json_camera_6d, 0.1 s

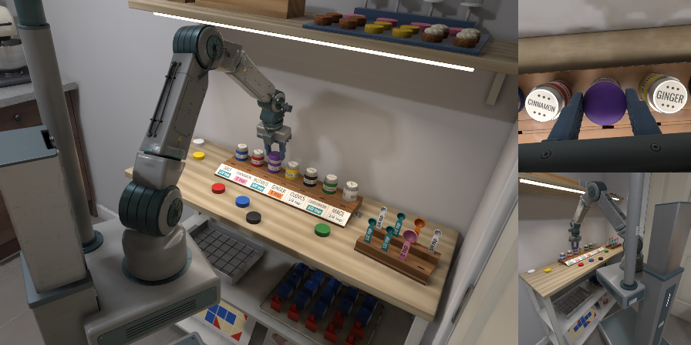R 58 -65 1316, 9 73 68, 84 31 -44, 45. Base. Camera 1544, 6 -86 -50
{"arm": {"position": [0.058, -0.065, 1.316], "rotation": [0.532, -0.609, 0.587, 0.842, 0.307, -0.445], "gripper": 0.045}, "base": [0.000, 0.000, 0.000]}

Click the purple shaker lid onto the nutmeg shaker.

{"arm": {"position": [0.058, -0.056, 1.321], "rotation": [0.533, -0.609, 0.587, 0.841, 0.307, -0.445], "gripper": 0.035}, "base": [0.000, 0.000, 0.000]}
